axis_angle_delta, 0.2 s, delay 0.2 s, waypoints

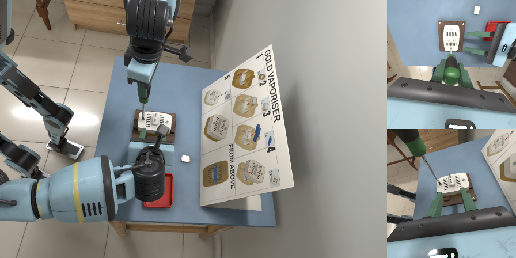R 567 43 94, -30 76 -57, 93 37 -1, 42. L 514 91 221, 0 0 -100, 17 -99 0, 29. Camera 689 -266 758, -3 49 -87, 91 38 18

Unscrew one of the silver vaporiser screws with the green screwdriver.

right position: 0.0 0.0 0.0; rotation: -0.22 -0.92 0.31 0.2
left position: -0.1 0.2 -0.2; rotation: 0.00 0.00 1.00 54.3; gripper: 0.0
